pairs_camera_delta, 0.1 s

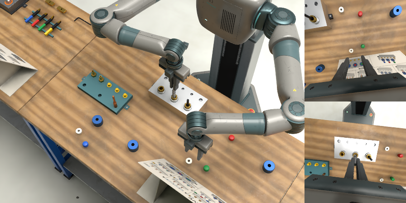R 96 -67 1808, 4 50 86, 76 55 -35, 9. L 166 205 1655, 5 50 86, 78 52 -34, 48. Base. Camera 1701, -4 -50 -86

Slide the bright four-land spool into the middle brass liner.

R: position x=+0 y=+2 z=+4 rotation rx=+0.0 ry=+0.0 rz=+0.1 grip=-9 | base forward=+0 left=+0 turn_left=+0.0
